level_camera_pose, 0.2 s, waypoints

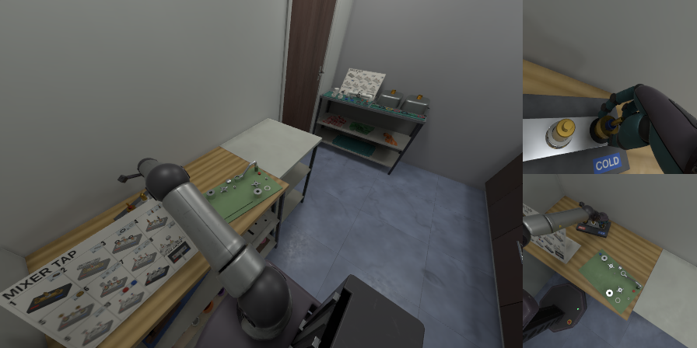R -545 681 626, -7 100 -3, -58 -2 81, 6, tips -3 31 124, 30 60 125, 7 45 70, -10 42 61, -21 41 56. Base. Camera 756, 0 68 73, 100 0 0
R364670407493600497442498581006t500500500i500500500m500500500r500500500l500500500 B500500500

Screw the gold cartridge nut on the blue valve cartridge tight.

R363670407493600497442498581000t512508499i494493497
